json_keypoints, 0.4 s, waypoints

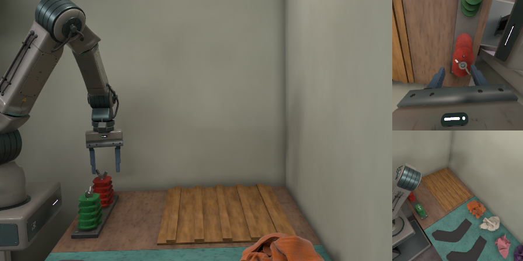R 309 229 117, -1 0 -100, -97 -23 1, 62. Base. Camera 606 -1321 478, -1 99 -16, 100 0 -3
{"arm": {"points": [309.2, 229.6, 237.5, 348.6, 238.9, 117.2, 268.5, 219.6, 117.7]}, "base": [0.0, 0.0, 0.000]}

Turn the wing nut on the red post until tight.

{"arm": {"points": [349.4, 249.0, 237.0, 387.7, 262.1, 116.7, 309.3, 237.0, 117.2]}, "base": [-0.1, 0.0, 0.001]}
